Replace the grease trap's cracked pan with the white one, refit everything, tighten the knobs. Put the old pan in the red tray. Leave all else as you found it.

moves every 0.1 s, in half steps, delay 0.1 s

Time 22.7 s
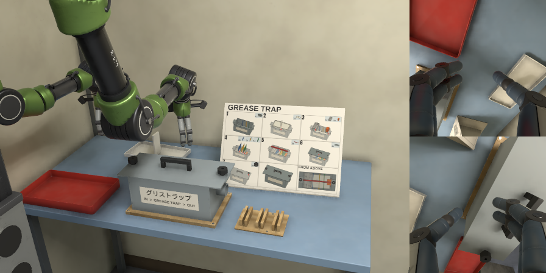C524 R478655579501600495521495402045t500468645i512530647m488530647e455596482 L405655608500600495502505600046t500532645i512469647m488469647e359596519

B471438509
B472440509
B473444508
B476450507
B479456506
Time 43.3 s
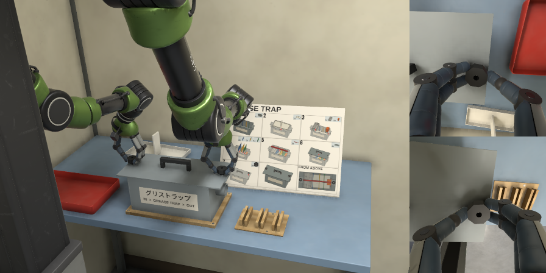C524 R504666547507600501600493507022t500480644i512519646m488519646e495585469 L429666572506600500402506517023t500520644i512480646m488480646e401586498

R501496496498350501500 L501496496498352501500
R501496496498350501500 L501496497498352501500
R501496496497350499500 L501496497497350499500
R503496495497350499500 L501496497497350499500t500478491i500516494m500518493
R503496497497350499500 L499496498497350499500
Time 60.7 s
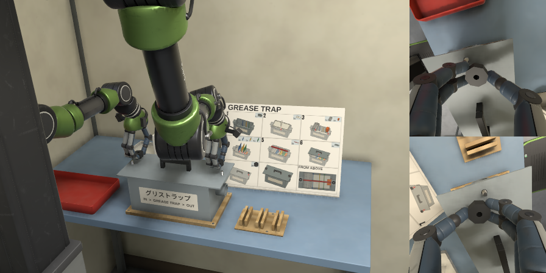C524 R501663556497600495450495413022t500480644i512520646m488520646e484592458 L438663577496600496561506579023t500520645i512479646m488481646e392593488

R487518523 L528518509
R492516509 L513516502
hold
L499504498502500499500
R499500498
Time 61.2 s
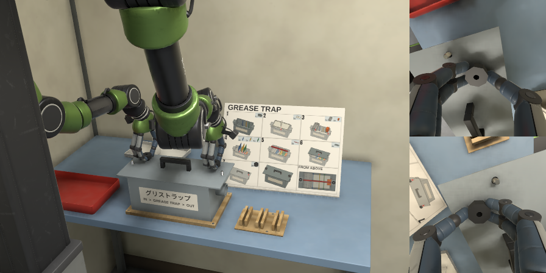C524 R499666559497600496450495413022t500480644i512520646m488520646e484591462 L441666578496600496563506577023t500520645i512479646m488481646e394592491

hold
hold
hold
R499496498t500515495i500487496m500487496 L499496498t500491497i500508498m500507498
Rt500503499i500498499m500498499 Lt500499500i500501500m500501500
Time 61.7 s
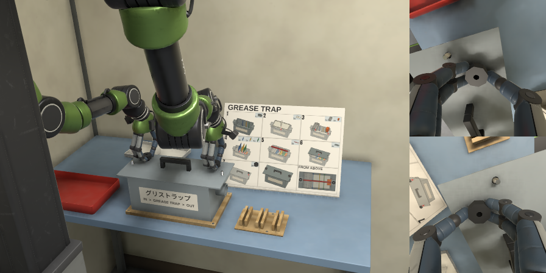C524 R499666559497600496450495413023t500480644i512520646m488520646e484590462 L441666578496600496563505577024t500520645i512479646m488481646e394592491

R499496498t500499500i500501500m500501500 Lt500501500i500499500m500499500
Rt500498500i500502500m500502500 Lt500502500i500498500m500498500
Rt500497500i500503500m500503500 Lt500503500i500497500m500497500
R499490496t500496500i500506500m500505500 L499492498t500505500i500495500m500493500
R495460491500498500500t500494500i500506500m500505500 L497466497500502500500t500506500i500495500
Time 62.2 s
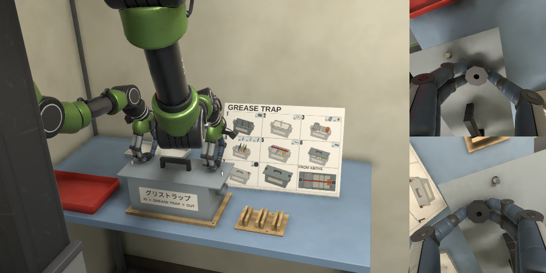C524 R499666559497600496450495413031t500476644i512524646m488524646e484591462 L441666578496600496563505577032t500525645i512475647m488476647e394592491

R487430479500496500500t500496501i500504500 L490442495t500504500i500497500
R458424444498492501500 L468436494
R428436406498488501500t500499501 L450448489
R405460376496482501500 L453468491500498500500
R396478362496478501500
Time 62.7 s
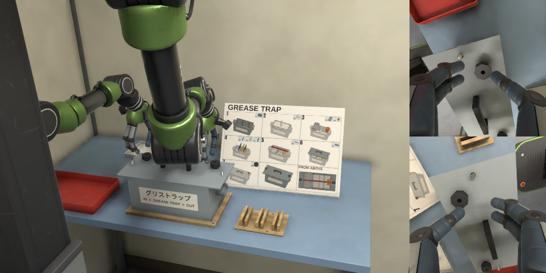C524 R490653547498600495456495411039t500471645i512528646m488528646e480597447 L435656577496600496564505577039t500528645i512472647m488472647e390594487

R393492357496476501500
R393500359496476501500
R393502359494478502500
R396502362494478502500
R407502373497482503500
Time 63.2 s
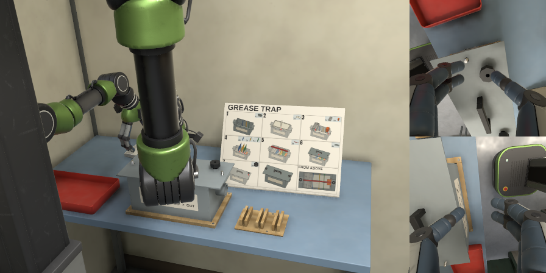C524 R468653519498600493471493405039t500471645i512528646m488528646e479602421 L434655577496600496563505577039t500528645i512472647m488472647e390594487

R422502393497486503500
R449502429
hold
hold
R497500497500500500500
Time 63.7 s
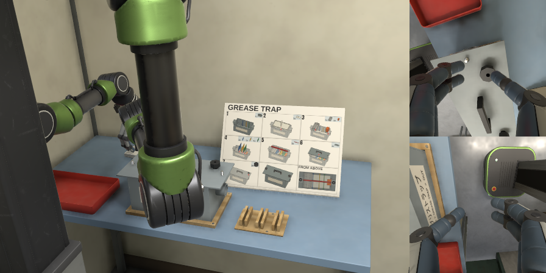C524 R458653505498600492477491403039t500471645i512528646m488528646e482601411 L434655577496600496563505577039t500528645i512472647m488472647e390594487

hold
hold
hold
hold
hold
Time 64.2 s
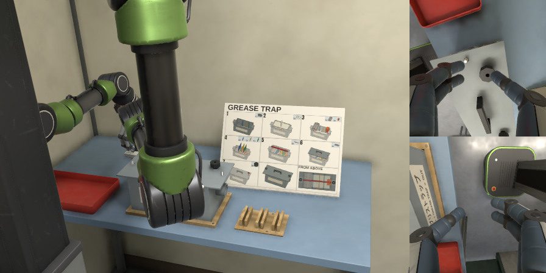C524 R458653505498600492476492403039t500471645i512528646m488528646e482601410 L434655577496600496563505577039t500528645i512472647m488472647e390594487

B505502499
B515505497
B526509494
B535512492
B542515491
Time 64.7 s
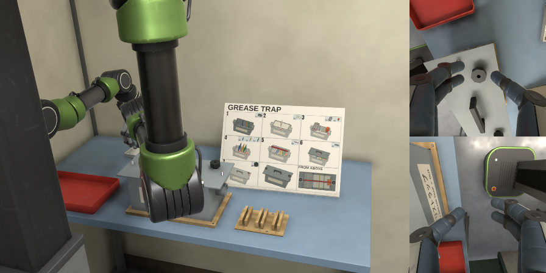C524 R459652514498600492475492404039t500471645i512528646m488528646e482601420 L437655586496600497565505576039t500528645i512472647m488472647e391594498

B548516489
B552517488
B554518488
B552518488
B549516489
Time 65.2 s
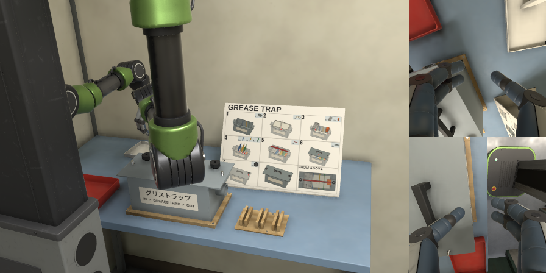C524 R464653542497600492471491405039t500471645i512528646m488528646e482601446 L444655616496600496568505573039t500528645i512472647m488472647e395594528

B543514490
B536512492
B528509494
B518506496
hold
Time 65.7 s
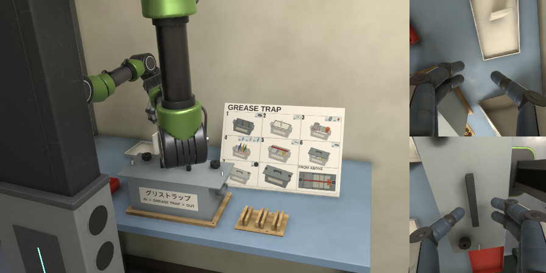C524 R467653560497600492468491406039t500471645i512528646m488528646e483601463 L450656634496600496570505571039t500528645i512472647m488472647e398594546

hold
hold
R498520495t500505500i500495500m500496500 B501500500
R496542502
R497554503t500505500m500496500
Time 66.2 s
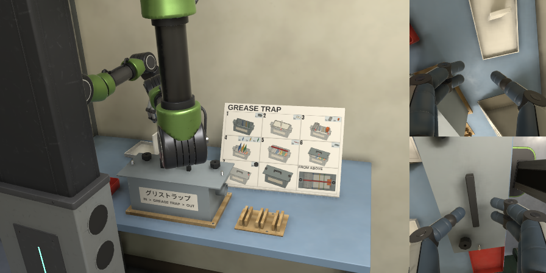C524 R467654558497600492468492406035t500473645i512526646m488526646e483601463 L450655633496600497570505571039t500528645i512472647m488472647e398594547

R497548503t500505500i500495500m500496500
R497530497t500505500i500496500m500496500
R497514493t500505500i500496500m500496500
Rt500505500i500496500m500496500
Rt500505500i500496500m500496500
